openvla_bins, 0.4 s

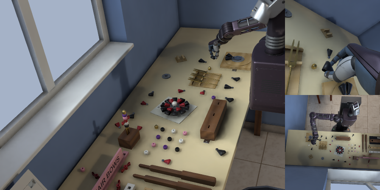R 382 -209 1913, 13 82 56, -51 -43 74, 8, tips 13 24 105, 13 52 106, 5 37 60, -8 34 53, -18 33 48. Base. Camera 1021, -13 -82 -55

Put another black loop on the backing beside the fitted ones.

188 130 146 129 133 131 0 128 128 128 128 128 128 128 128 128 128 128 128 128 128 128 128 128 128
